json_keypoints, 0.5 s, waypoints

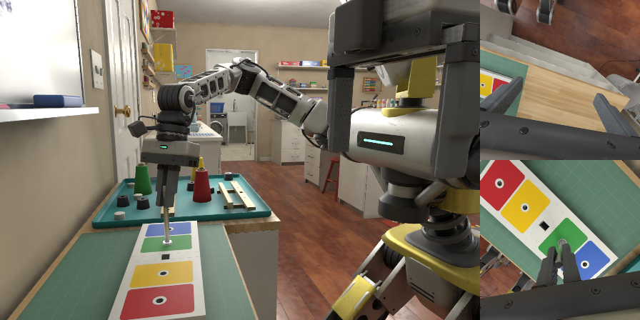R 498 -144 115, 16 18 -97, 75 -66 0, 9. L 340 253 269, 0 0 -100, 0 100 0, 110. Base. Camera 535 459 304, -30 -94 -18, -95 31 0
{"right": {"points": [478.8, -165.7, 231.1, 487.3, -134.4, 114.6, 509.2, -153.8, 114.6]}, "left": {"points": [340.2, 252.7, 388.8, 340.2, 317.8, 268.9, 340.2, 187.8, 268.8]}, "base": [0.0, 0.0, 0.000]}

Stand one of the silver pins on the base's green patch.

{"right": {"points": [478.6, -165.8, 228.3, 480.0, -128.2, 111.8, 516.1, -160.2, 111.9]}, "left": {"points": [340.1, 252.7, 388.9, 340.1, 317.8, 268.9, 340.1, 187.8, 268.8]}}
